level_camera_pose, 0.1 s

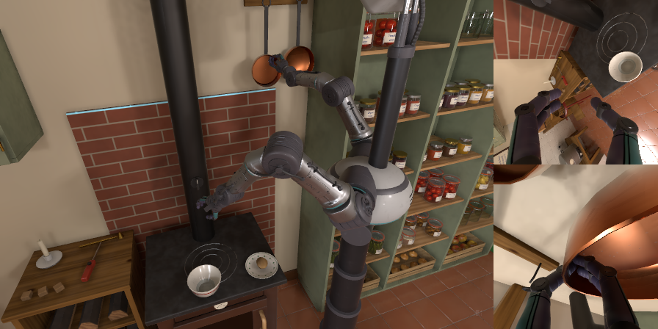R 107 175 1289, -47 -38 80, -67 74 -4, 0, tips 0 -5 96, 8 3 96, -8 6 96. L -162 559 721, -56 70 44, 56 71 -43, 32, tips 0 22 96, 8 -21 97, -8 -21 97. Camera 1838, -2 48 88, 100 4 0
R527544572453462580433574496000t500500500i500500500m500500500 L460640430444570544556571457032t500500500i500500500m500500500

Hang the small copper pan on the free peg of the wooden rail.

R527540572454462580432574496000t500524482i500489495m500475482 L460636430444570544556571457032t500499500
